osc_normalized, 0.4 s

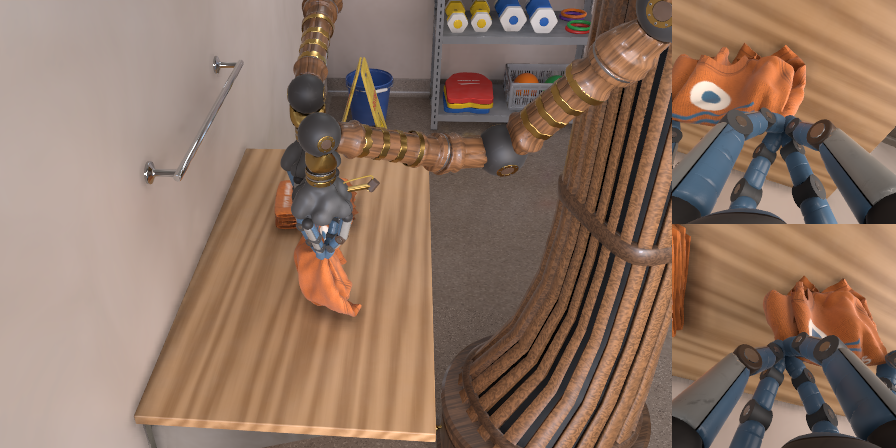R 634 -117 201, 1 6 -100, 66 75 5, 0, tips 0 -8 181, 12 -2 178, 0 12 179, -9 2 183. L 648 33 201, 0 -6 -100, -73 69 -4, 0, tips 0 9 181, 12 3 177, 1 -11 179, -7 -2 182. Base. Camera 891 1173 1080, -19 -80 -57, -97 25 -3

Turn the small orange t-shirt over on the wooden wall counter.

[-0.102, 0.007, 0.194, 0.021, -0.003, -0.001, 1.00, 0.000, 0.000, 0.000, 0.000, 0.000, 0.000, 0.000, 0.000, 0.000, 0.000, 0.000, 0.000, -0.099, 0.009, 0.197, -0.024, -0.001, 0.023, 1.00, 0.000, 0.000, 0.000, 0.000, 0.000, 0.000, 0.000, 0.000, 0.000, 0.000, 0.000, 0.000, 0.000, 0.000, 0.000]
